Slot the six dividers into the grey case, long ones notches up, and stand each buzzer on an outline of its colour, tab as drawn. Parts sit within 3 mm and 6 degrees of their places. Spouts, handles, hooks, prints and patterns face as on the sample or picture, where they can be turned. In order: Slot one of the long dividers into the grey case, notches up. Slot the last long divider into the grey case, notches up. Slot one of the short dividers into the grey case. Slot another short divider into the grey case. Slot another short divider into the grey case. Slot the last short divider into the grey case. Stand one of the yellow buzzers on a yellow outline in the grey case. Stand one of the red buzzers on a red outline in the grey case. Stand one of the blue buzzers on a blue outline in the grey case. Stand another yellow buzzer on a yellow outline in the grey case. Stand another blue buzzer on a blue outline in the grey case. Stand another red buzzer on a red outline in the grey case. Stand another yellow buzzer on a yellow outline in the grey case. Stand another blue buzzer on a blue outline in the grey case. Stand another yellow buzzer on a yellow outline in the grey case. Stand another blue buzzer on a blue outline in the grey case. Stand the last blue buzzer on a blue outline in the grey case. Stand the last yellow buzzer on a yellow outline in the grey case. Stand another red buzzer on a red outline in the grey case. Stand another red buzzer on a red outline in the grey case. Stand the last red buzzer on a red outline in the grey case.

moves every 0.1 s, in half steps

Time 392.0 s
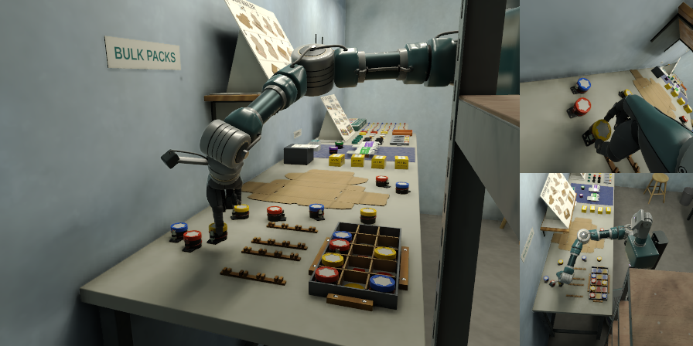C513 R475575450499600502483498599022t515521624i515572625m507544568r490540561l479540555e531496481

R545452469500498500500m500500497l500500498
R572472450i501490498m500500497r500501497l500501498
R591488435500498500500
R603500427500498500500m500501497l500501498
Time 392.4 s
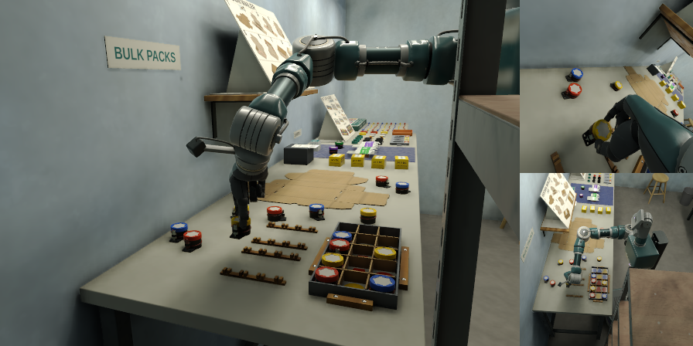C513 R490570439498600502482498598022t515521624i515572625m507544565r491541558l479541553e531491481

R606500424500496500500r499501499
R606500424r499501499
R607500425501498497500l500501499
R609502425501498497500e496526447
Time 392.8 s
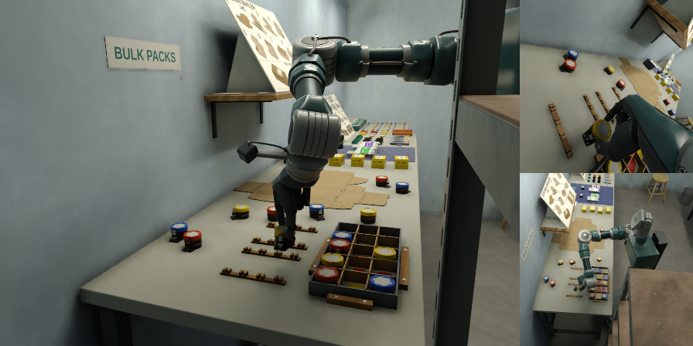C513 R513570424498600502480498598022t515521624i515572625m507545563r490542557l478542551e530492474

R609502425502496499500t500509498r500501499e499562454
R604502429500496500500e503574453
R597502434e506554445
R578508445500498500500e507528442
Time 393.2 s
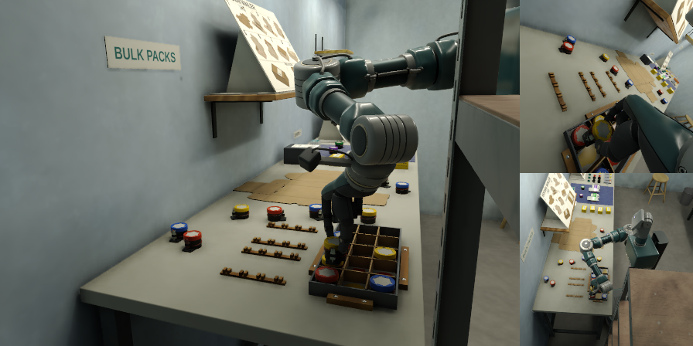C513 R531570411498600502478497597023t515521624i515572625m507545563r490542556l478542551e530503463

R554514460e506516455
R529514481e504510479
R511510495499500498500e502506490
R504506500
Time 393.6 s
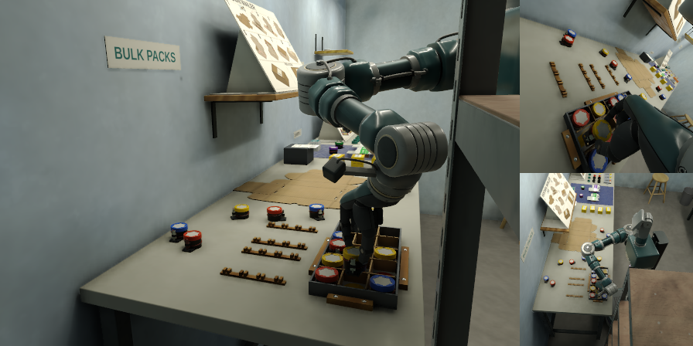C513 R539573406498600502477497597023t515521624i515572625m507545563r490542556l478542551e531506456

hold
R502500499
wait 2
R500510500
R501522502e503524503
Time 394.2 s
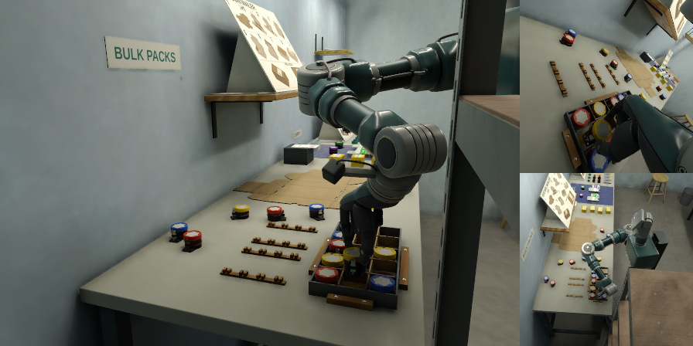C513 R539574406499600502477498597023t515521624i515572625m507545563r490542556l478542551e531506456

R501528502500502500500e505534506
R501528502e505532506
R502526499e505526502
R502524499e504522500
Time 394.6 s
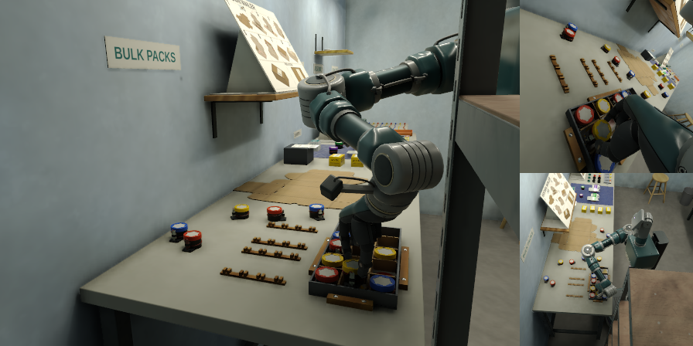C513 R539580406499600502478498597023t515521624i515572625m507545563r490542556l478542551e532513457

R502518499
R502512499
R502504499
hold
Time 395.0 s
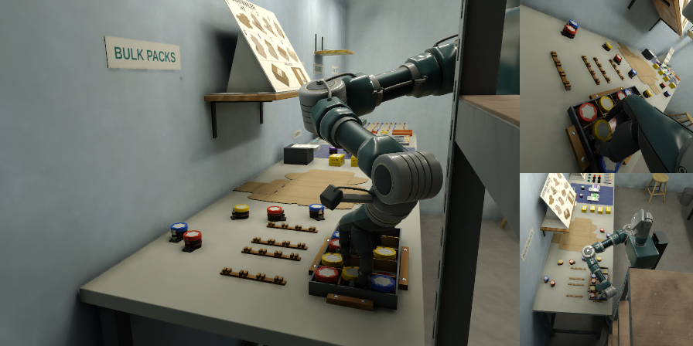C513 R539583406499600502478498597023t515521624i515572625m507545563r490542556l478542551e533515457

hold
Rt500505499i500495499
R502500499500498500500t501500500i500499500
Rt500499500i500501500
R502500499500500500500t500498500i500502500
